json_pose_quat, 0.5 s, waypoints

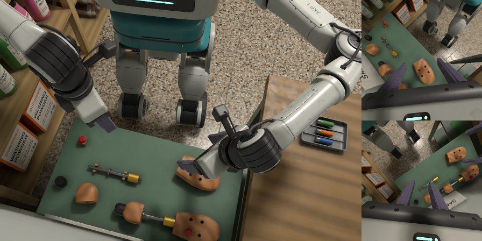R 434 -76 234, -3 11 -99, 77 64 4, 44. L 464 151 152, -22 -35 -91, -73 68 -8, 96. Base. Camera 689 103 907, -37 0 -93, -10 99 4
{"right": {"position": [0.434, -0.076, 0.234], "rotation": [0.039, -0.423, -0.904, -0.043], "gripper": 0.044}, "left": {"position": [0.464, 0.151, 0.152], "rotation": [0.174, 0.384, -0.899, 0.120], "gripper": 0.096}, "base": [0.000, 0.000, 0.000]}

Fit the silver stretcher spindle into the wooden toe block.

{"right": {"position": [0.491, -0.037, 0.135], "rotation": [0.060, -0.656, -0.749, -0.069]}, "left": {"position": [0.486, 0.168, 0.084], "rotation": [0.248, 0.549, -0.780, 0.173]}}
